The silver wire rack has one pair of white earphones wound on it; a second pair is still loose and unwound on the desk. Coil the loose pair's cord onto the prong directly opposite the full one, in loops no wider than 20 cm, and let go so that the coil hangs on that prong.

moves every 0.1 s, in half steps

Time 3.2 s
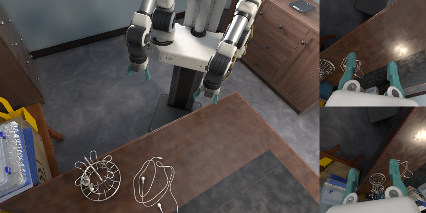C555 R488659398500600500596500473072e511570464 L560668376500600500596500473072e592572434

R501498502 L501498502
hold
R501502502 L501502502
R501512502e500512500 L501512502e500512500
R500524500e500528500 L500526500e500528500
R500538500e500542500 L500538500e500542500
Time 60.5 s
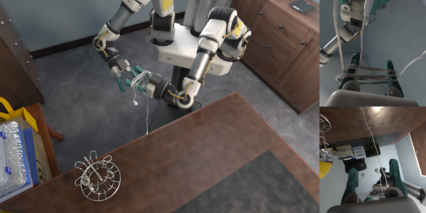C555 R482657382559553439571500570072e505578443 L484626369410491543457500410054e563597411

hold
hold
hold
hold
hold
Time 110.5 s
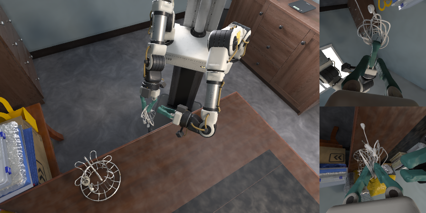C555 R497674363486583446591490460000e512576447 L511667362412511546457443430013e565611399

hold
hold
hold
hold
hold
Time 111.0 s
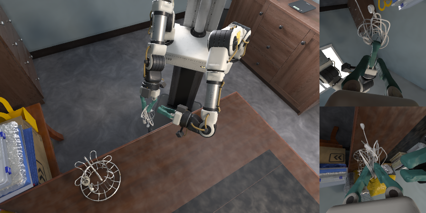C555 R497674363486583446591490460000e512576447 L511667362412511546457443430013e565611399

hold
hold
hold
hold
R497500495499494502500 L509502498502496499500
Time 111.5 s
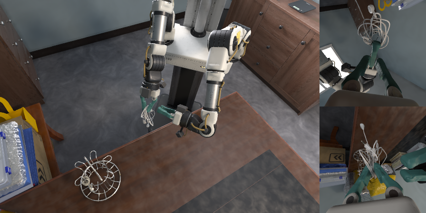C555 R497674363486583446591490461000e512576447 L511667362412511546457443430013e565611399

R491504489500488506500 L516504494506492495500
R484508478499480510500 L527506487511486491500
R478512468498474512500 L537510482516480488500
R476512463500470515500 L542514477519476487500
R474512463499468516500 L540516477519476485504
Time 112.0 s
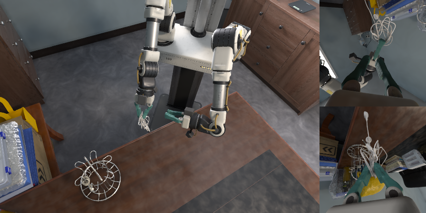C555 R492677355489582443598499481000e506579441 L519670357407514533465457417013e567608398

R474512463499468516500 L532522476519478485500
R473514465499468516500 L520530475519478485510
R474516463499468516500 L509542471519476485500
R474516463499466516500 L501548469519476485506
R474518463500466515500 L499552470519476487500
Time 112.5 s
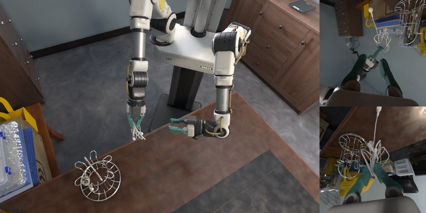C555 R485681345494581441599514510000e493586435 L523680349404523516478476405029e569611396

R474522463500468515500 L497550470517476486506
R474528463499468516500 L499550470517476484500
R475532465499468516500 L499550470517476484506
R473534465499468516500 L499550468519476485500
R476532463499468516500 L500546473517478486500
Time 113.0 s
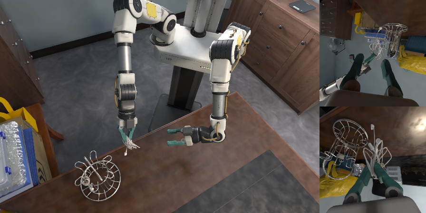C555 R478689335500581441589527537000e478600431 L522694341406534501497494400041e568617394

R476534463499468516500 L501536477514482489500
R477532466500470515500 L500526485509486492500
R482524476498476512500
R488516484500482508500 L502502501501498498503
R496508493
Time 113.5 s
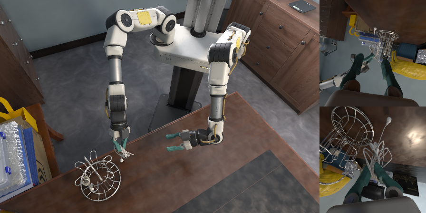C555 R472696328505581442576535555000e469616428 L521698338408538496504500400041e567620394

L501498502500500500500
hold
hold
hold
hold
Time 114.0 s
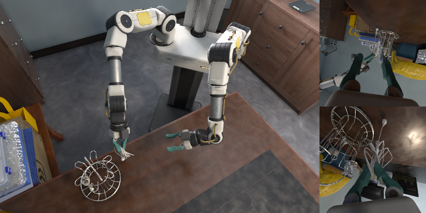C555 R472696328505581442576535555000e469617428 L521698338408538496505500400044e567620394

hold
hold
hold
hold
hold
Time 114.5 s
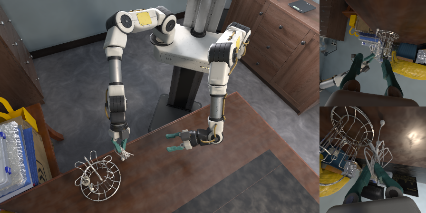C555 R473696328505581442576535555000e469617428 L521698338408538496505500400044e567620394

hold
hold
hold
hold
hold
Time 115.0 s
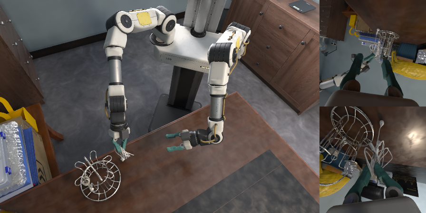C555 R473696328505581442576535555000e469617428 L521698338408538496505500400044e567620394

hold
hold
hold
hold
hold
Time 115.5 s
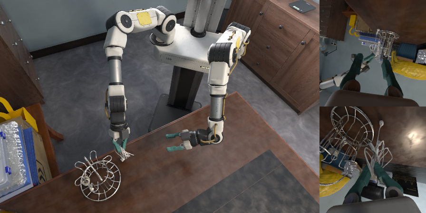C555 R473696328505581442576535555000e469617428 L521698338408538496505500400044e567620394

R491496503
R479496502
R470494495
R469490491
R471488485
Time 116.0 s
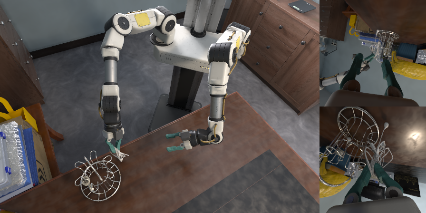C555 R466695326505581442576535555000e467620428 L521698338408538496505500400044e567620394

R476488482
R480490482 L504498501
R480490482
R481492480498500501500
R482496482
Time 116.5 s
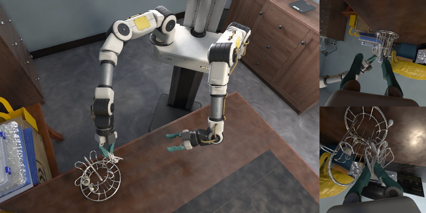C555 R460693321505581441575536555000e468627426 L522698338408538496505500400044e567620394

R485498487
R488498490
L501498502
hold
hold
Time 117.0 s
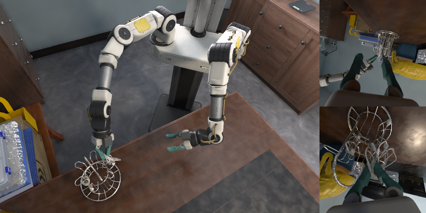C555 R458694319505581441575536555000e469630424 L521698338408538496505500400044e567620394

hold
hold
hold
R505496497
R508496494
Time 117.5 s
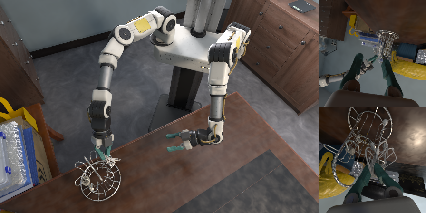C555 R458693318504581441575536555000e469630424 L521698338408538496505500400044e567620394

R511498493
R506498495
R502498499
hold
hold
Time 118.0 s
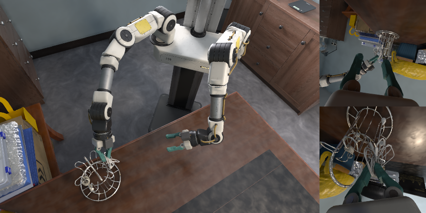C555 R459694317504581441575536555000e471631422 L521698338408538496505500400044e567620394

hold
hold
R503496503500500500517
hold
hold
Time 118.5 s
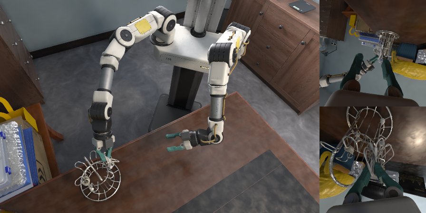C555 R459693317505581441575536555000e471631422 L521698338408538496505500400044e567620394

hold
hold
R503498503
hold
hold
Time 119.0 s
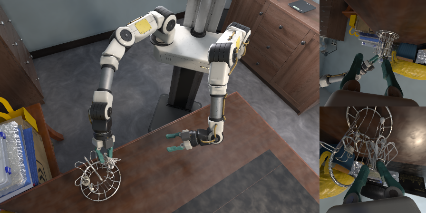C555 R459694317505581441575536555017e471631423 L521698338408538496505500400044e567620394

hold
hold
hold
hold
hold
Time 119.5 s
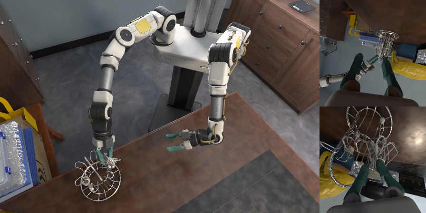C555 R459694317505581441575536555017e471631423 L521698338408538496505500400044e567620394

hold
hold
hold
hold
hold
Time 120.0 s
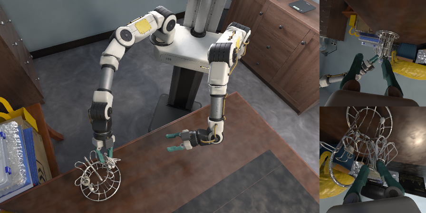C555 R459694317505581441575536555017e471631423 L521698338408538496505500400044e567620394

R500496500
R498496499
R497498497
R497498497
hold
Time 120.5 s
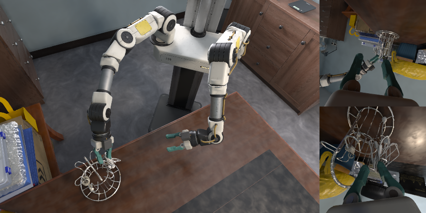C555 R458694316505581441575536555017e472633422 L521699338408538496505500400044e567620394

hold
R501496502
hold
hold
hold
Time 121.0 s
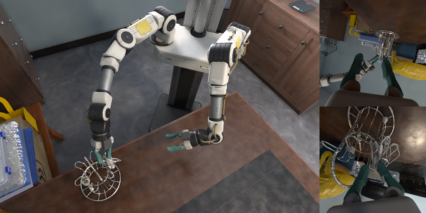C555 R458693316505581441575536555017e472633421 L521698338408538496505500400044e567620394

hold
hold
hold
hold
hold
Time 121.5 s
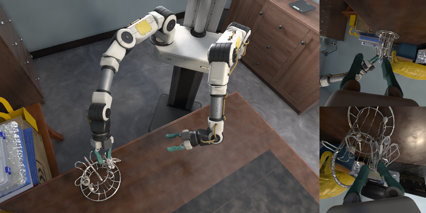C555 R458693316505581441575536555017e472633421 L521698338408538496505500400044e567620394

R498496506
R497494511
R493492515
R493492517
R492494519
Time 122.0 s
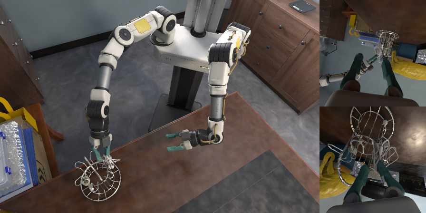C555 R456693318504581441575536555017e470631423 L521698338408538496504500400044e567620394

R493496517
R497496511
hold
hold
hold
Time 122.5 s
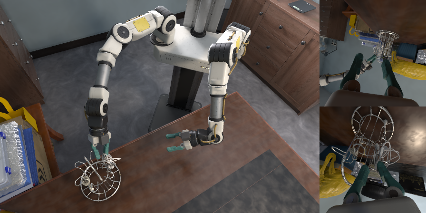C555 R455692320505581441575536555017e468630425 L521699338408538496505500400044e567620394

hold
hold
hold
hold
hold
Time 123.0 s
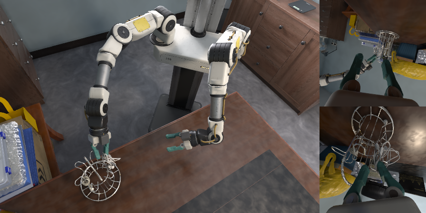C555 R455692320505581441575536555017e468630425 L521698338408538496505500400044e567620394

hold
hold
hold
hold
hold
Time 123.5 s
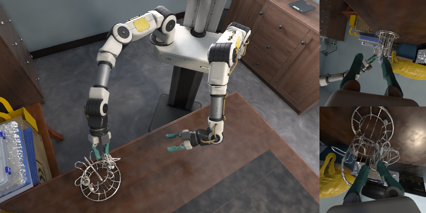C555 R455692320505581441575536555017e468630425 L521698338408538496505500400044e567620394

hold
hold
hold
R503498503503500503500
R504498501508500507500
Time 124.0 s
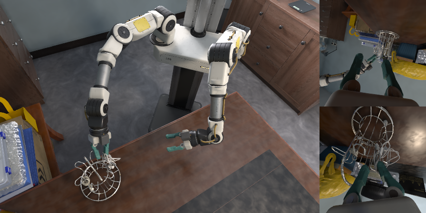C555 R455692320504582442575536556017e468629425 L521698338408538496505500400044e567620394

R502498501514500515500
R502498501521500521500
R502496501523500521500
R502496501523500521500
R502496501521502521500
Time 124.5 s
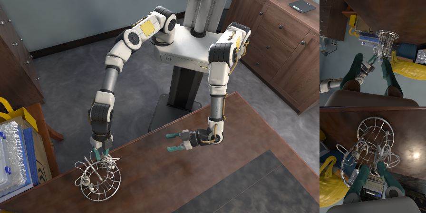C555 R455692319489590458569537563017e477630418 L522699338408538496505500400044e567620394

R500506506522502517500e559528464
R503500505516500515500e565526465 Le496506499
R504494501509500511500
R504486499e531514486 Le499508502
R501490504499500502500
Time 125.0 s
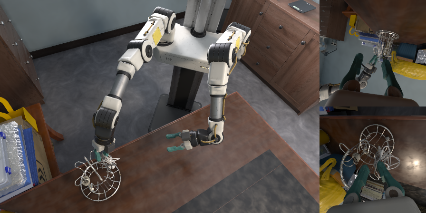C555 R455692319481592467565537566017e489635411 L522698338408538496505500400044e567620394

hold
R500500506
hold
hold
hold
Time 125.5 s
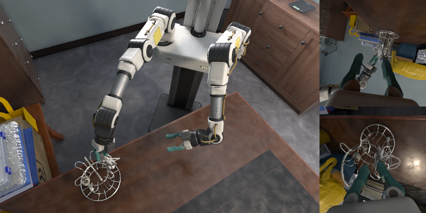C555 R455692319481592467565538566017e490634411 L522699338408538496505500400044e567620394

hold
hold
hold
R503498505500500500513
R502496507
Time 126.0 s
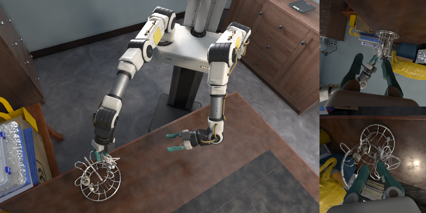C555 R455692319481592467565537566017e490634411 L522699338408538496505500400044e567620394

R500494508500500500516
R497492510
R497492511
R495494515
R495494515
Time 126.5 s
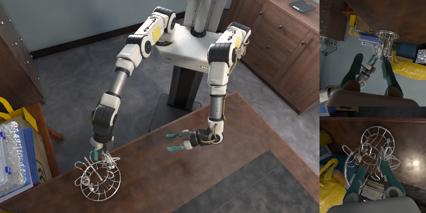C555 R454691321481592467565537566033e488629412 L522699338408538496505500400044e567620394

hold
R500496506
hold
hold
hold
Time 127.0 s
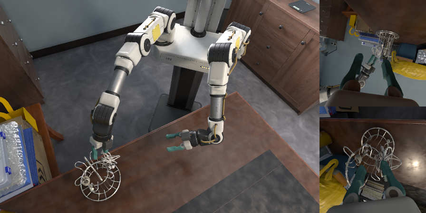C555 R453691321481592467565537566033e487628412 L522699338408538496505500400044e567620394

hold
R502498507
hold
hold
R503496505
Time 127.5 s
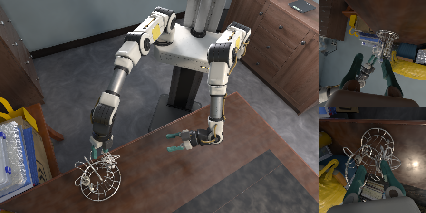C555 R453691322481592467565537566033e487627413 L522698338408538496505500400044e567620394

hold
hold
hold
hold
R500502500
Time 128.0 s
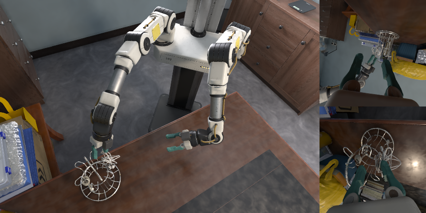C555 R453691322481592467565537566033e487626413 L522698338408538496505500400044e567620394

R496508499
R497512497
R497514497
R498516501
R499512504
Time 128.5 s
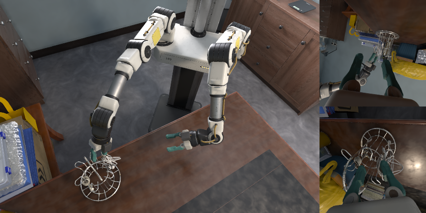C555 R452695320481592467565537566033e488635411 L522699338408538496505500400044e567620394

R501506504
hold
hold
hold
hold
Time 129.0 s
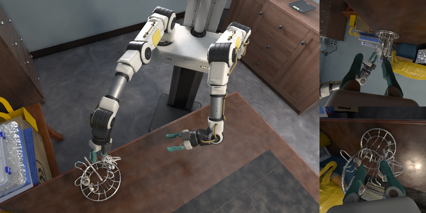C555 R451696320481592467565537566033e488637411 L522698338408538496505500400044e567620394

hold
hold
hold
hold
R504498507500500500516
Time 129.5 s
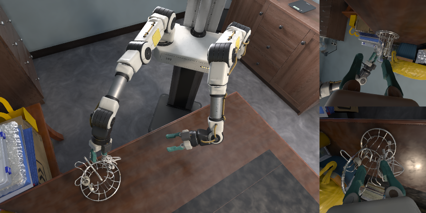C555 R452696320481592467565537566033e488637411 L522699338408538496505500400044e567620394

R505498510
R505498512
R504496514
R504496514
R504496514
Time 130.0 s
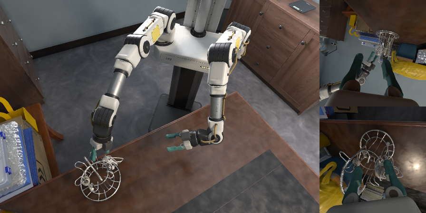C555 R452696322481592467565537566049e487630412 L522698338408538496505500400044e567620394

R503498511
hold
hold
hold
hold
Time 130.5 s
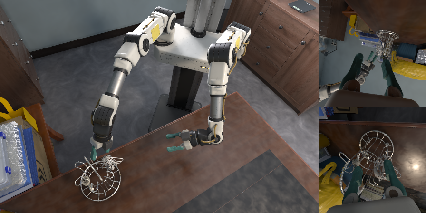C555 R452696323481592467565537566049e486628413 L522699338408538496505500400044e567620394

R503496503
hold
hold
R502488507
R503476511
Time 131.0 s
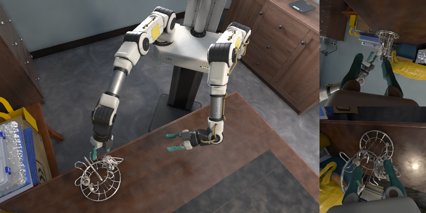C555 R452694323481592467565537566049e486627413 L522699338408538496505500400044e567620394

R504460522
R507446531500500500504
R517436549
R524432566500500500507
R529430578
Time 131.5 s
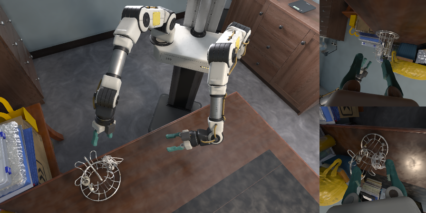C555 R456680334480592466565538566056e486606421 L522699338408538496504500400044e567620394

R529434578
R525448562
R518464543
R510482522
hold
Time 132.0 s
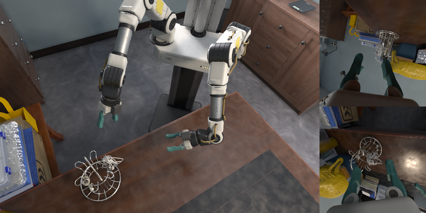C555 R460671346480592466565538566056e490590432 L522698338408538496504500400044e567620394

R501498502
hold
hold
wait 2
R500498500
hold
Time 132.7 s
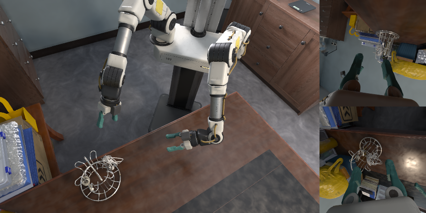C555 R460671346481592467565538566056e489590432 L522698338408538496505500400044e567620394

hold
hold
hold
hold
hold
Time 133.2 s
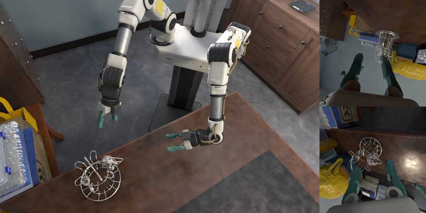C555 R460671346481592467565538566056e489590432 L522698338408538496505500400044e567620394

hold
hold
hold
hold
hold
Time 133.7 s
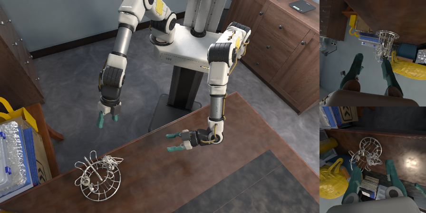C555 R460671346481592467565538566056e489590432 L522698338408538496505500400044e567620394

done
